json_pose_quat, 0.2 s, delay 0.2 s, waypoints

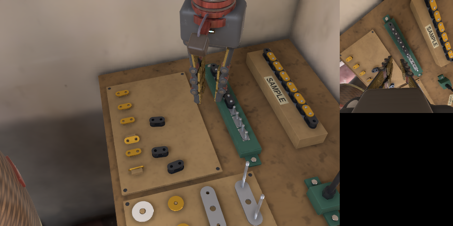R 557 -100 835, 0 0 -100, 57 -82 0, 23. Base. Camera 249 -407 1281, 37 53 -76, 78 -62 -6
{"arm": {"position": [0.557, -0.100, 0.835], "rotation": [0.001, 0.954, 0.299, 0.002], "gripper": 0.023}, "base": [0.000, 0.000, 0.000]}

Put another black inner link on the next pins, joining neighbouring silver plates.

{"arm": {"position": [0.504, -0.074, 0.832], "rotation": [-0.001, 1.000, -0.031, 0.004]}}
